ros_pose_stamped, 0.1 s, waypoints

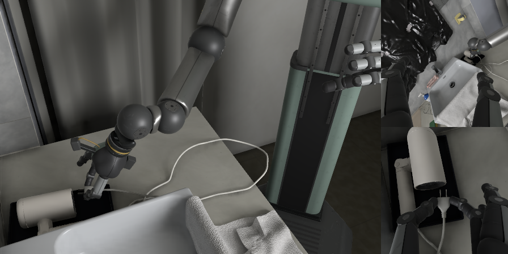R 572 -473 57, 23 -48 -84, -86 -50 5, 20, tips 0 -21 145, 23 77 146, 0 16 147, -23 77 145. L 510 21 453, 43 -88 -19, -68 -17 -71, 126, tips 0 75 145, 23 -74 147, 0 -74 147, -23 -74 147. Camera 1114 -13 798, -73 -27 -63, -36 93 1
right_pose: {position: {x: 0.5721, y: -0.4734, z: 0.0566}, orientation: {x: 0.836, y: -0.473, z: 0.230, w: 0.159}}
right_gripper: {position: 0.0196}
right_thumb: {thumb_x: 0.0000, thumb_y: -0.0212, thumb_z: 0.1451}
right_index: {index_x: 0.0230, index_y: 0.0773, index_z: 0.1457}
right_middle: {middle_x: 0.0000, middle_y: 0.0161, middle_z: 0.1470}
right_ring: {ring_x: -0.0230, ring_y: 0.0773, ring_z: 0.1454}
left_pose: {position: {x: 0.5102, y: 0.0210, z: 0.4531}, orientation: {x: 0.439, y: -0.635, z: 0.628, w: 0.098}}
left_gripper: {position: 0.1261}
left_thumb: {thumb_x: 0.0000, thumb_y: 0.0754, thumb_z: 0.1451}
left_index: {index_x: 0.0230, index_y: -0.0741, index_z: 0.1465}
left_middle: {middle_x: 0.0000, middle_y: -0.0741, middle_z: 0.1465}
left_ring: {ring_x: -0.0230, ring_y: -0.0741, ring_z: 0.1465}

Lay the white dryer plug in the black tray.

right_pose: {position: {x: 0.5759, y: -0.4717, z: 0.0505}, orientation: {x: 0.836, y: -0.473, z: 0.230, w: 0.159}}
right_gripper: {position: 0.0046}
right_thumb: {thumb_x: 0.0000, thumb_y: -0.0107, thumb_z: 0.1418}
right_index: {index_x: 0.0230, index_y: 0.0766, index_z: 0.1459}
right_middle: {middle_x: 0.0000, middle_y: -0.0004, middle_z: 0.1407}
right_ring: {ring_x: -0.0230, ring_y: 0.0766, ring_z: 0.1454}
left_pose: {position: {x: 0.5106, y: 0.0213, z: 0.4529}, orientation: {x: 0.439, y: -0.636, z: 0.628, w: 0.098}}
left_thumb: {thumb_x: 0.0000, thumb_y: 0.0754, thumb_z: 0.1452}
